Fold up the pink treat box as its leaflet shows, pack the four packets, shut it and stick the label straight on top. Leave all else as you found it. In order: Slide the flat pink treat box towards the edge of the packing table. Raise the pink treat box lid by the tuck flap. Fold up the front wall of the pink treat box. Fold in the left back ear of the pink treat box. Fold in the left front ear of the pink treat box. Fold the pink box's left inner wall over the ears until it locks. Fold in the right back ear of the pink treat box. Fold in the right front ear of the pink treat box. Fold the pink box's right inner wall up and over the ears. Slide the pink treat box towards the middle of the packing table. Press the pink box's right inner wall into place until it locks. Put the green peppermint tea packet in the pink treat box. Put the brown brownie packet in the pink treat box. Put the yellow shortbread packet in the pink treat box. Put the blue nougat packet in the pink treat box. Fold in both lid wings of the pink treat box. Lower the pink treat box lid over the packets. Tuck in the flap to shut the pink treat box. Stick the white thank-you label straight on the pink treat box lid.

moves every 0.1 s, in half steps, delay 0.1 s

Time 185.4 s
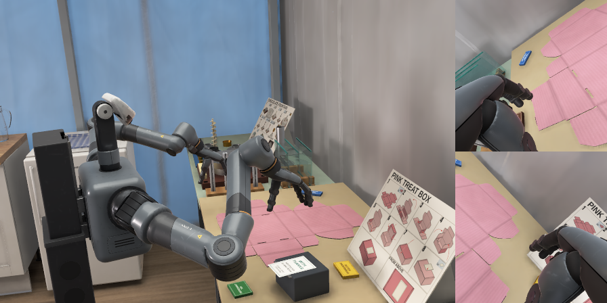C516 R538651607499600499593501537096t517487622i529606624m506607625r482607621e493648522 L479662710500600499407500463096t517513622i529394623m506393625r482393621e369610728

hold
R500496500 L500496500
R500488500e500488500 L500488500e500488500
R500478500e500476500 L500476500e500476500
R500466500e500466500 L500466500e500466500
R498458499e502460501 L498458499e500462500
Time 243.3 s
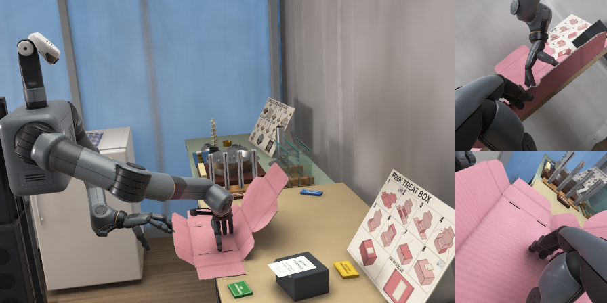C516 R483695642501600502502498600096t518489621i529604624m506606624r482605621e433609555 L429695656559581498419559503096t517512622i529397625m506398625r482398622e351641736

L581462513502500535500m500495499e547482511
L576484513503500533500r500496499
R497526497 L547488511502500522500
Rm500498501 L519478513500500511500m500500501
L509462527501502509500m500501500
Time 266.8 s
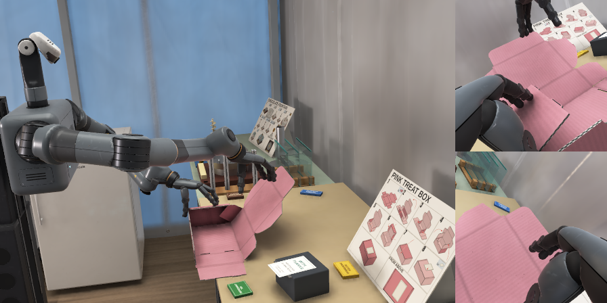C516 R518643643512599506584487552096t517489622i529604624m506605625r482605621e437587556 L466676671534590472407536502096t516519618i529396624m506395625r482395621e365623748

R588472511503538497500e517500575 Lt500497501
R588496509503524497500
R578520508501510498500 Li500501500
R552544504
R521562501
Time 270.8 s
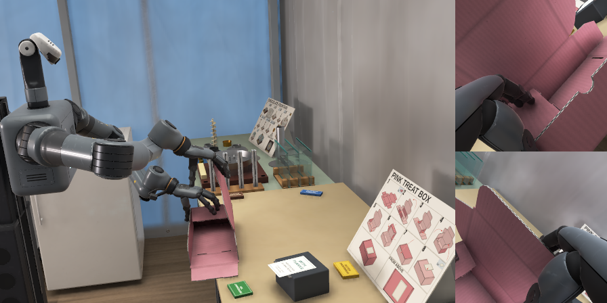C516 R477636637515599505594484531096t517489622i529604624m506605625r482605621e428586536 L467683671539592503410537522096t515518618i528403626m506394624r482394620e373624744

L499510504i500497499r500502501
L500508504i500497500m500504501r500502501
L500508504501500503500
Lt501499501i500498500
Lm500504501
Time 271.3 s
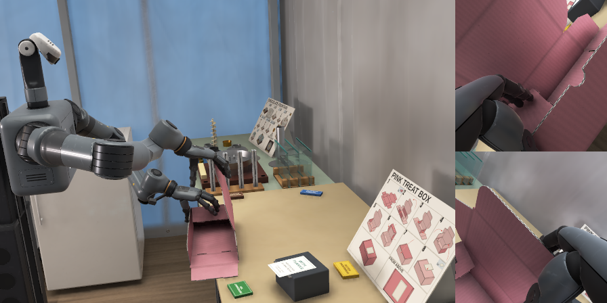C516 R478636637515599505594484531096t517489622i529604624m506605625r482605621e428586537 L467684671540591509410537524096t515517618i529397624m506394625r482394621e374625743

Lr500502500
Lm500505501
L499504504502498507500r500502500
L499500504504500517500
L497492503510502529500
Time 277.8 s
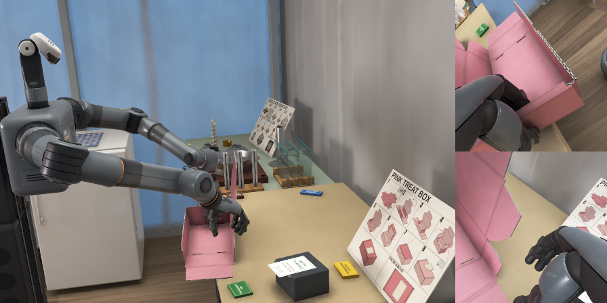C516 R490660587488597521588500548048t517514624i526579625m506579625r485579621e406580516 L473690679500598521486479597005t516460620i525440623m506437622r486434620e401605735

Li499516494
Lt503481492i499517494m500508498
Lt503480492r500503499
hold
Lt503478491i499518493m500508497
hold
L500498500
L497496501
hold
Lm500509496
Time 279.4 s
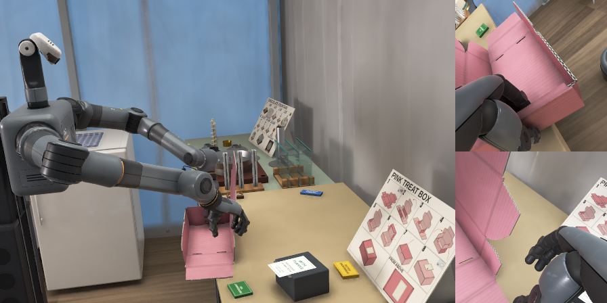C516 R490660587488597521588500548048t517514624i526579625m506579625r485579621e406580516 L472690680500598521486479597005t516461622i525441624m506438623r486436620e401605735

L500510500
L498512499
L499516502
L499520502
L499522502
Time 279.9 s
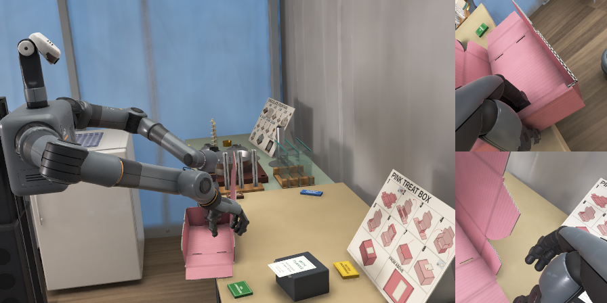C516 R489660587488597521588500548048t517514624i526579625m506579625r485579621e406580516 L473691679501598521486479597004t515462622i524442624m506440623r486437620e402605735

Lt505476490i499515494m500506498
hold
hold
L498524506
L497528507501500503500
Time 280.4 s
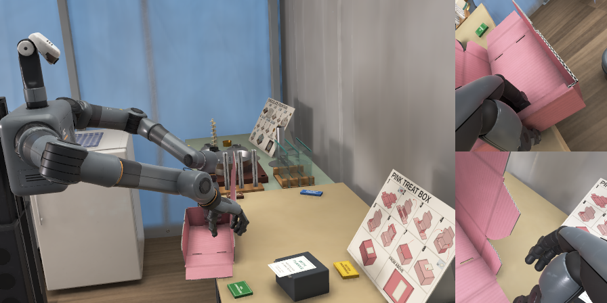C516 R489660587488597521588500548048t517514624i526579625m506579625r485579621e406580516 L473691679501598521486479597004t515463622i524444623m506441622r486438619e402605735

L497532509t505472487m500504499r500501500
R506502502 L497534509500500504500
hold
hold
L495528509
hold
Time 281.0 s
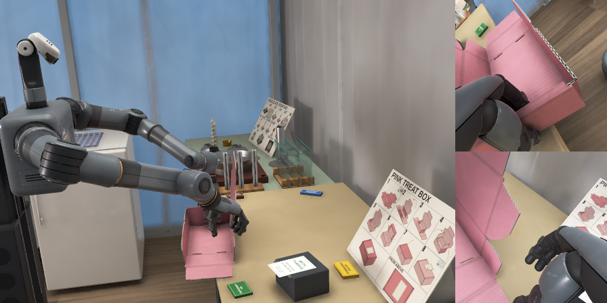C516 R489660587489597521588500548048t517514624i526579625m506579625r485579621e406580516 L473692679501598520486480597004t515463622i524444623m506441622r486438619e402606734

Lt505475489i499512495m500503499
Lt505480492i499509497m500502500
L497526509503500503500t504484494i499507498m500501501r500499501
Lt504486495i500506498m500500501
L495518509t503488496i500506498
L494518511503500503500t503489497i500505499
L496516511t503491497i500504499m500501500
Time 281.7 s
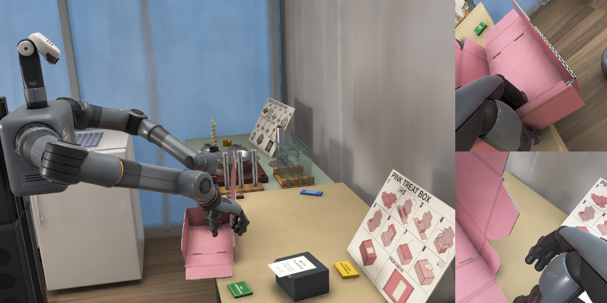C516 R490660587488597521588500548048t517514624i526579625m506579625r485579621e406580516 L473693679500598521486479597005t515463622i524443623m506440623r486437620e402606734

Lm500500499
Lt503492498m500500499
Lm500501500
Li500504499m500501500
R500502504 Lt503490497i500505499r500501500
R494504521 L507516511t504480492i499511496m500504499r500502499
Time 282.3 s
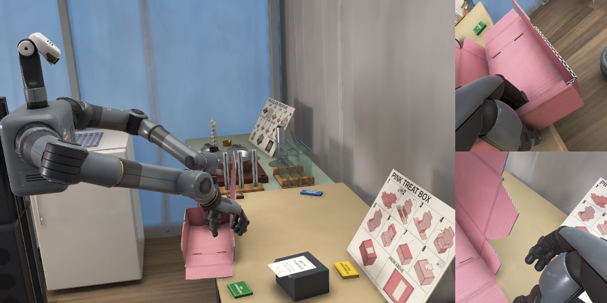C516 R490660587488597521588500548048t517514624i526579625m506579625r485579621e406580516 L473693679500598521486479597006t515463623i524443623m506439623r486437621e402606734

R488508543 L519516511t505473487i499515494m500506498r500503499
R481512568 L531516514
R476516587499502497500 L536514513t505472487
R473518596498504493500 L536514511
R472518598496506488500 L535514509
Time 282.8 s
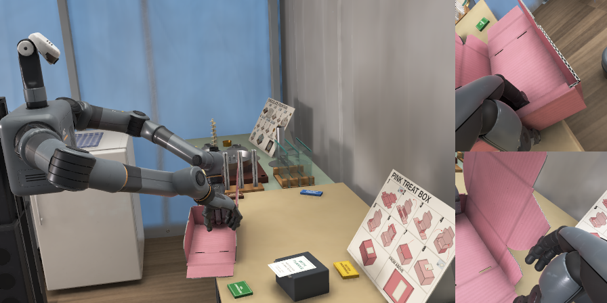C516 R483663605491598520588498547048t517514624i526579625m506579625r485579621e410588519 L480693681499598521486479597004t515463622i524444623m506440623r486438620e406608729

R472516598496508483500 L534514506501500503500
R472516598496508482500e527570536 L530514505
R472518598496510482500 L521514506
R469518600496510482500
R467518599496508482500
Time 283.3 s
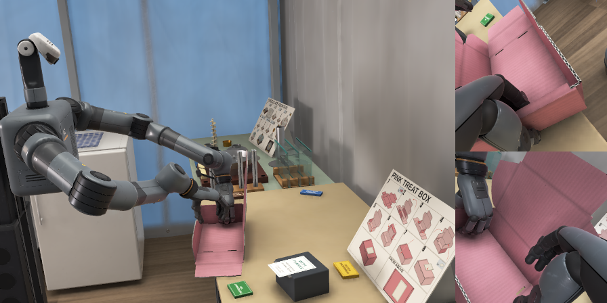C516 R476666629508598516591486540048t517514624i526579625m506579625r485579621e416603526 L485693681498598521487479597004t515463622i524444623m506440623r486438620e409609724

R467516601496508482500e529568577 L500514506
R467516599496508482500e528560585
R467514599496508483500e523554592
R465514598496506488500e519546597
R467512599497504490500e514538599
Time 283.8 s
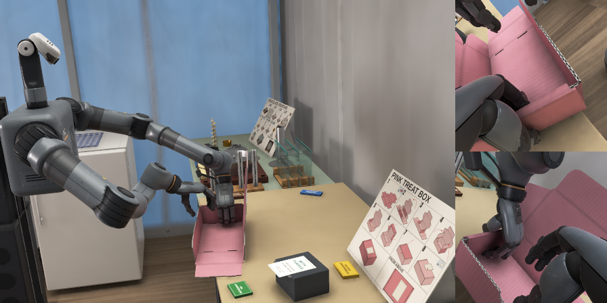C516 R466670656525596512590472533048t517514624i526579625m506579625r485579621e423622548 L485693681499598521487479597004t515463622i524444623m506440623r486438620e409609724

R473514596e509530597
R479516590e505520589
R490520571
R503518548
R506512524
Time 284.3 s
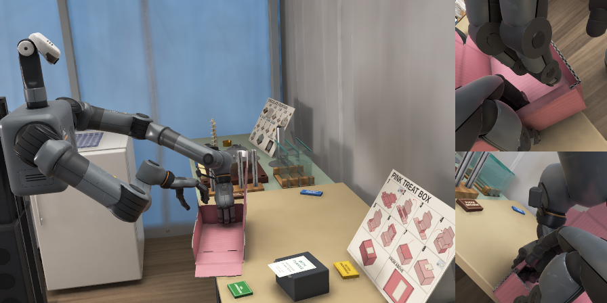C516 R460673678529595510590470532048t517514624i526579625m506579625r485579621e425629573 L485693681499598521487479597004t515463622i524444623m506440623r486438620e409609724

hold
hold
hold
hold
R504504501
R506506500
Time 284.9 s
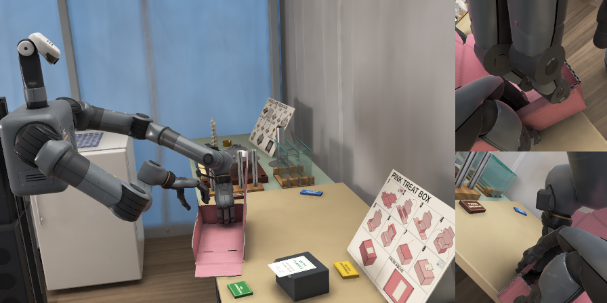C516 R461674680529595511590470532048t517514624i526579625m506579625r485579621e425630576 L485693681499598521487479597004t515463622i524444623m506440623r486438620e409609724

hold
hold
hold
R500508506502508494500 Lt505478491i499510497m500503499r500502500
R500516511504514489500 Lt504482494i499507498m500502500r500501500
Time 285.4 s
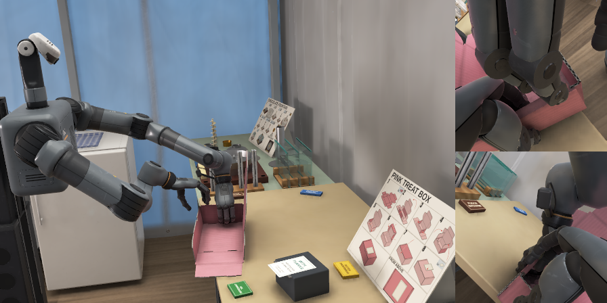C516 R461675680529595511590469532048t517514624i526579625m506579625r485579621e425630576 L485693681499598521487479597004t515463622i524444623m506440623r486438620e409609724

R499522515502516488500 Lt504486495i500505499m500501500
R500520513502516488500 Lt503488496i500504499m500501500
R499512508503510493500 Lt503490497i500503499r500501500
Lt503491497i500502499m500500501
Lt503491497i500502500
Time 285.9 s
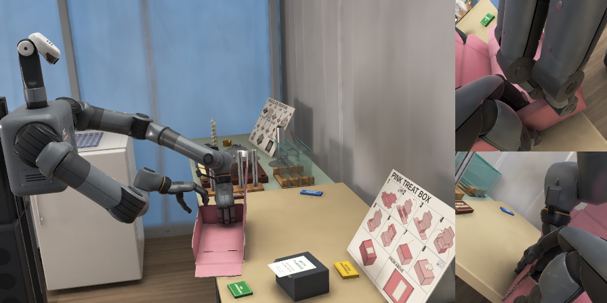C516 R460678683540591509589459519049t517514624i526579625m506580624r485579621e421634583 L485693681499598521487479597006t515464623i524444623m506440623r486437621e409609723

Lt502492498i500501500
R504508501m500498500 Lt502493498m500499500
R504512500
R503516499
R502518501
R504518501m500497501
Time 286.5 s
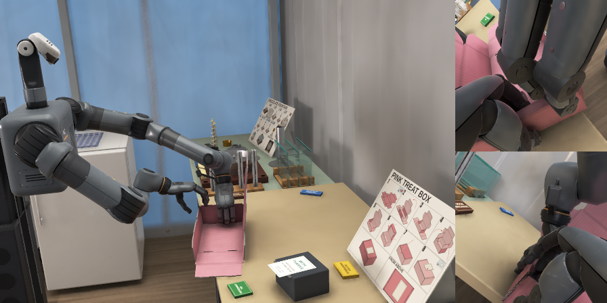C516 R460678683541591510589458519049t517514624i526579625m506581624r485579621e421634583 L485693681499598521487479597007t515465623i524444623m506439623r486437621e409609723

R504520500 Li500500501
Rm500496501
R504520500
Rm500495501
hold
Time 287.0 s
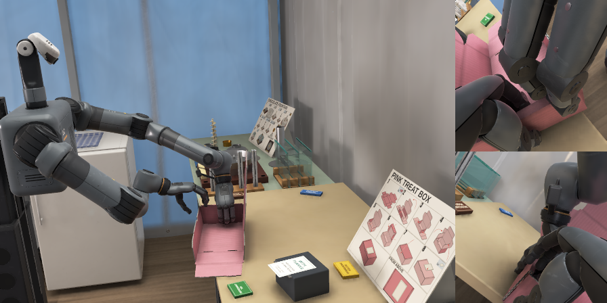C516 R460678683541590510588457519049t517514624i526579625m506581624r485579621e421634583 L485693681499598521487479597007t515465623i524444624m506439624r486437621e409609723

Rm500494502
L504504501500500500500
Rm500493502
hold
Rm500494501
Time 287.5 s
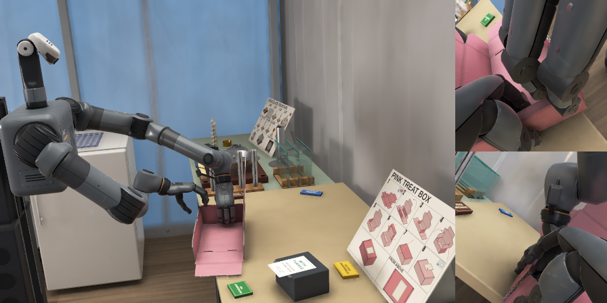C516 R460678683542590510588457519049t517514624i526579625m506580625r485579621e421635583 L485693681499598521487479597007t515465623i524443624m506439624r486437621e409609723

Rm500494500 L504504501
hold
Rm500493500
hold
Lr500501500
R502508501 Lt501497499
R504490501 Lt500501500r500500499
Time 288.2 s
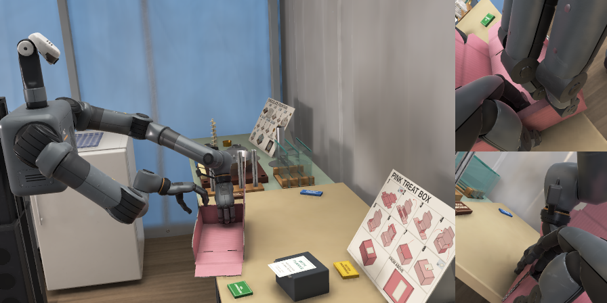C516 R461678683542590510588457519049t517514624i526579625m506580625r485579621e421634583 L485693681499598521487479597007t515465623i524443624m506439624r486437621e409609724

R505466493 L501506503500500500500i500499500m500499500r500499500
R506446479m500499499 L499512504500502500500t500501500i500497500m500498500r500498500
R507450453m500504500e514484452 L495514502497504501500t500502500i500496500m500497500r500497500
R512468423499498504500m500505500e510482421 L493512502t500503500i501494501m500495501r500496500
R516484406500496506500m500504500e501482400 L494510500497504501500t501509500i501484502m500488501r499491500
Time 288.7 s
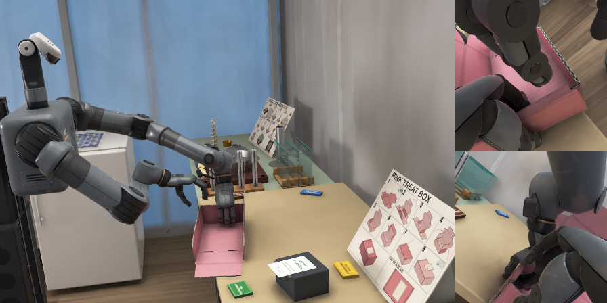C516 R461669678539592509589460520046t517514624i526579625m506575625r485579621e423632577 L486693681499598520488480597010t515467623i524444623m506438623r486435621e409609723

R516494399503496510500e492480390 L494508498497504501500t501514501i502479502m500479502r499489500
R521498399503494514500e486472390 L493508495496504500500t501518500i503468501m500472501r499488501
R525502398503494516500e480464392 L494510493496504500500t501519500i503465500m500472501r499486501
R533506399503494516500e476456399 L494512493497504503500t501515500i504462497m500469499r499485500
R541510402503492516500e472450409 L494514493497504503500i503467496m500475498r499491499
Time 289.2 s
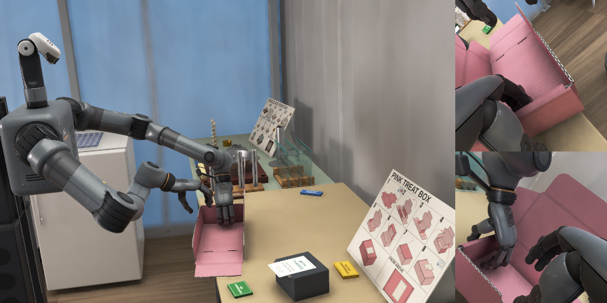C516 R466667651529595513592469524048t517514624i526579625m506579625r485579621e421625548 L485692681500599516491484598051t516487624i526423623m506416623r484419622e408609724

R542516405502490518500e471446419 L495516492497504501500i503474495m500481498
R538522405504490518500e469446429 L496514494499504502500i501489497m500487499
R536526404504492518500e469446439 L495512496501504503500i499513504m500491501
R538530405504492518500e473448452 L493510495499506502500i498520506
R546532411504492517500e483452466 Li498517504m500500503
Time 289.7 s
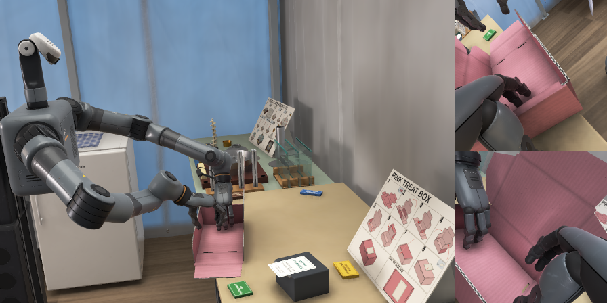C516 R476673622510598517594485532048t517514624i526579625m506579625r485579621e411608524 L484692679500599511495489599084t517496624i529397622m506394621r484410621e408610724

R552536417503492516500 L494510498501504503500i499510501
R557538423503492516500 L494510500499506502500i499508501m500504503
R563540429503494514500 L494510500i500503501m500507503
R567544440502496511500 L496512500501504503500i500500501m500509502
R569550451503496510500 L494518498i500499500m500510502
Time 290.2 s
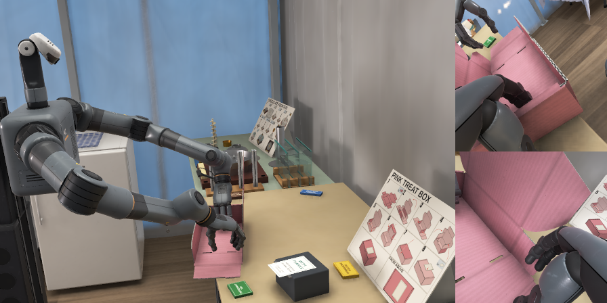C516 R489682602495598520593497538048t517514624i526579625m506579625r485579621e413600522 L484692678501600508498492600076t517496624i527411625m506396624r484410621e408611724

R557548472502496507500 L494522500m500511501
R537542497 L495526502m500510501
R516530508 L493526506m500510501
R505516504 Lm500510501
L495526509m500511501
